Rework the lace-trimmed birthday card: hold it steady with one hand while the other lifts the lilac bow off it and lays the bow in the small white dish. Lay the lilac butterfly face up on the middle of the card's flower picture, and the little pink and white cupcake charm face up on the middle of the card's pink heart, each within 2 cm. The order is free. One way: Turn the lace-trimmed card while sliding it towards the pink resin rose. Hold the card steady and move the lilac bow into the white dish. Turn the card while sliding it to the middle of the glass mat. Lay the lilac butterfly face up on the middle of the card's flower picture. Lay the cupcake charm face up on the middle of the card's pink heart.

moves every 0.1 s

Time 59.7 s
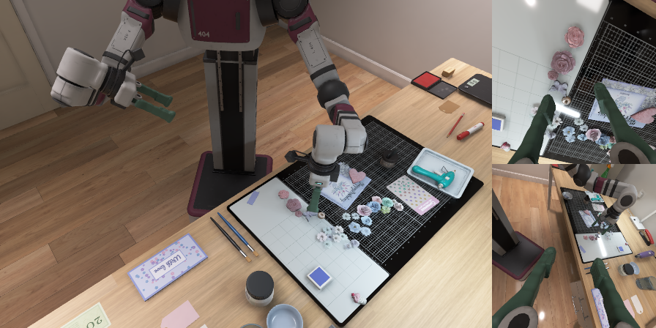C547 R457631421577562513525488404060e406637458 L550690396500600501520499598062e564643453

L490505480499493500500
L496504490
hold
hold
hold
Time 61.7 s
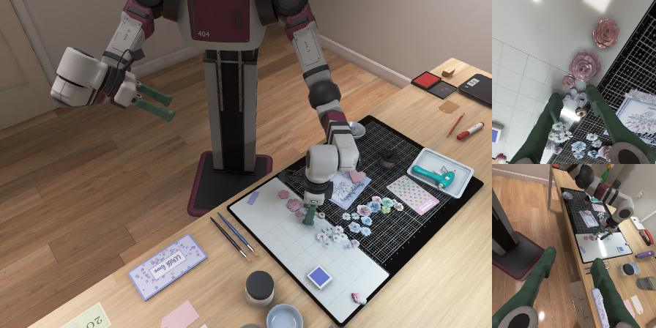C547 R457631422577562513525488404060e406637458 L548699391500600500516500599040e558642450

hold
L500501500
L500498500
L500491500
L502484501500501500500
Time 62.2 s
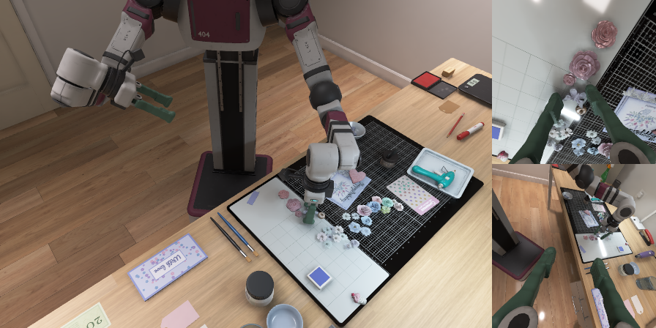C547 R457632421577562513525488404060e406637458 L548696391500600500516500599039e559642450

L509480508500504500500
L518481518500508500500
L528488526500513500500
L535497532501516500500
L537500535501518500500
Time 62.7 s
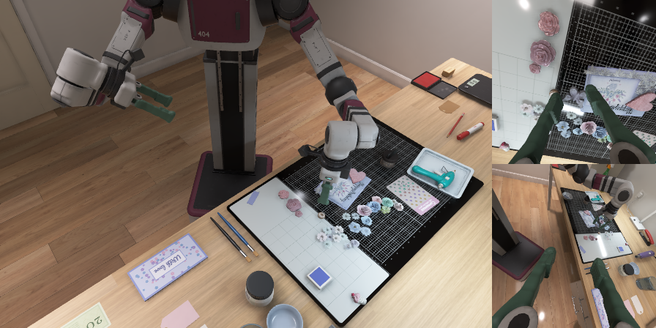C547 R458631421577562513525488404060e406637458 L561690403500600500538500593039e572645459

L535501533500517500500
L527503526500513500500
L518505518501509500500
L509504509501505500500
L503502502
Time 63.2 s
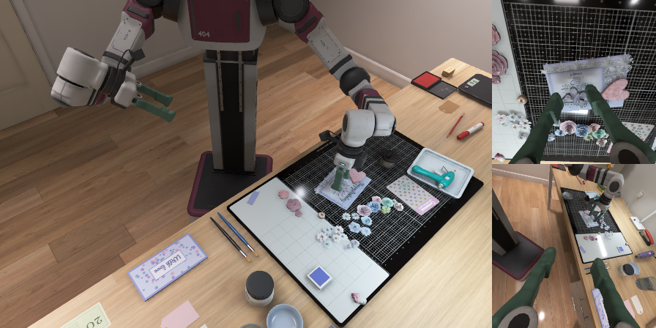C547 R458631422577562513525488404060e406637458 L572691414500600500554500584039e584645472

L500500500501500500500
R500500500
L500501500
L500508501
L499514502
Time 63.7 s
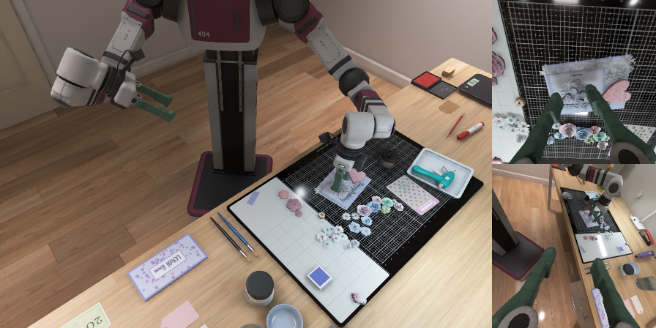C547 R457631421577562513525488404060e406637458 L572693414500600500554500584039e584645472

L500515501
L500512500499500500508
L500507501
hold
hold
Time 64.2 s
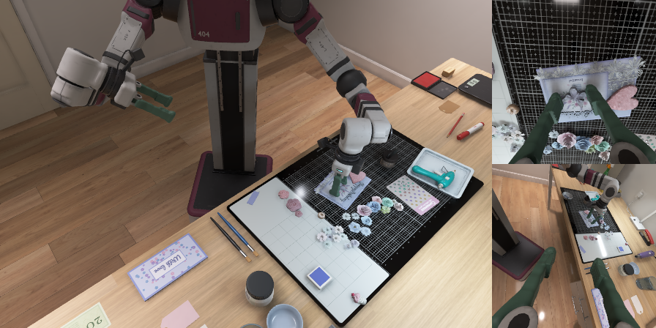C547 R457631421577562513525488404060e406637458 L572698414500600500554500584042e583648473

hold
hold
hold
hold
L500489500
L500476499
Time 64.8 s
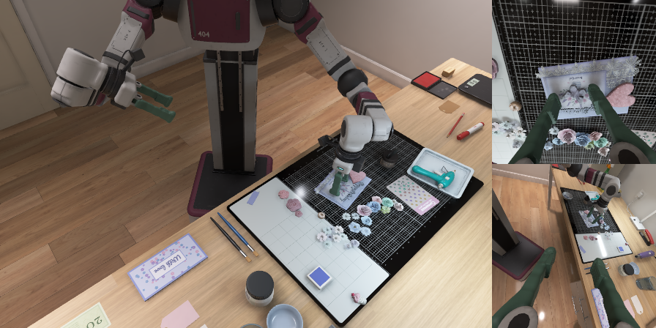C547 R458632421577562513525488404060e406637458 L572696414500600500554500584048e583647473

L499465497499497500500
L499460494498494500460
L499466487496489499460
L499476482494485499460
L499483480494484500500
